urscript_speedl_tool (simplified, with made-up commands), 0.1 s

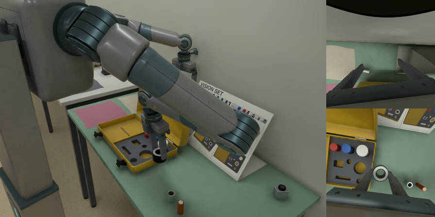R -12 641 833, 12 99 7, 56 -1 -83, 55. L 109 567 1284, 0 100 0, 70 0 -71, 128. Base. Camera 743, 0 47 88, 100 -1 0

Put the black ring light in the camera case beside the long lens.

right: speedl(in_tool([-0.006, -0.188, 0.006, 0.00, 0.00, 0.00]), a=5)
right: rq_move(165)
left: speedl(in_tool([0.000, 0.000, 0.000, 0.00, 0.00, 0.00]), a=5)
left: rq_move(0)
set_base([0.000, 0.000, 0.00])
